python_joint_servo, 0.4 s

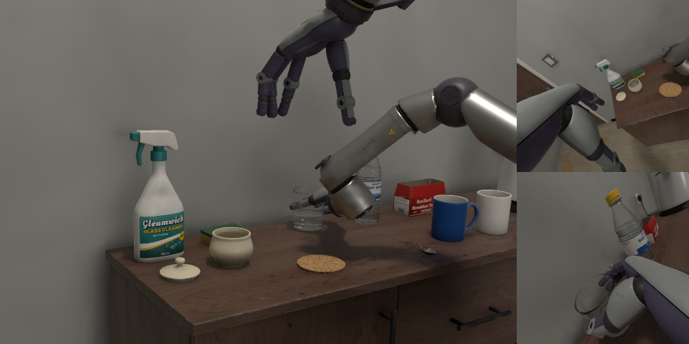R joints 1 57 79 62 -61 25, 718 -386 62, 91 -16 -39, -18 -98 -1, 68, tips 16 5 138, 26 89 138, 5 90 137, -15 90 134. L joints -36 2 105 -38 54 37, 437 155 356, 0 0 -100, -99 16 0, 106, tips 17 12 136, 28 -115 137, 6 -116 138, -18 -116 134. Camera 4 984 465, 52 -83 -21, -84 -54 2
right.servo_j([0.014, 0.986, 1.375, 1.084, -1.073, 0.433])
right.gripper.move(0.068)
right.move_thumb(0.016, 0.005, 0.138)
right.move_index(0.026, 0.089, 0.138)
right.move_middle(0.005, 0.090, 0.137)
right.move_ring(-0.015, 0.090, 0.134)
left.servo_j([-0.621, 0.027, 1.834, -0.659, 0.947, 0.653])
left.gripper.move(0.106)
left.move_thumb(0.017, 0.012, 0.136)
left.move_index(0.028, -0.115, 0.137)
left.move_middle(0.006, -0.116, 0.138)
left.move_ring(-0.018, -0.116, 0.134)

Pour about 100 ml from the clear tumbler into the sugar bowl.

right.servo_j([0.014, 0.986, 1.374, 1.085, -1.072, 0.431])
right.gripper.move(0.055)
right.move_thumb(0.017, 0.009, 0.139)
right.move_index(0.026, 0.087, 0.138)
right.move_middle(0.005, 0.089, 0.137)
left.gripper.move(0.095)
left.move_thumb(0.017, 0.002, 0.137)
left.move_index(0.027, -0.105, 0.138)
left.move_middle(0.005, -0.105, 0.138)
left.move_ring(-0.017, -0.106, 0.134)
